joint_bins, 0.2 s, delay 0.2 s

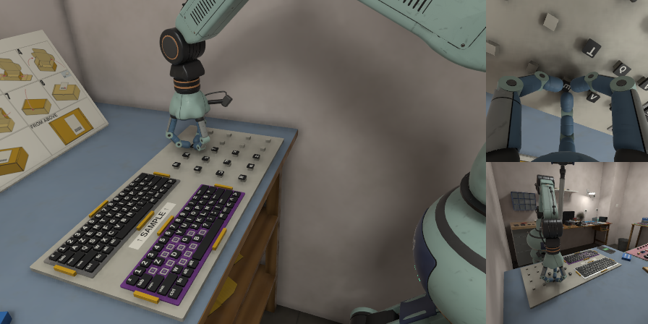R joints 15 48 73 3 50 -107, 571 -160 17, 0 0 -100, 0 100 0, 13, tips 0 -15 133, 12 7 133, -13 8 133. Torso joints 249. Base. Camera 180 513 435, 31 -80 -52, -94 -35 -2

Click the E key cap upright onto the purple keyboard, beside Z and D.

128 126 129 128 129 128 0 128 131 127 124 125 125 132 125 125 128 128 128 128
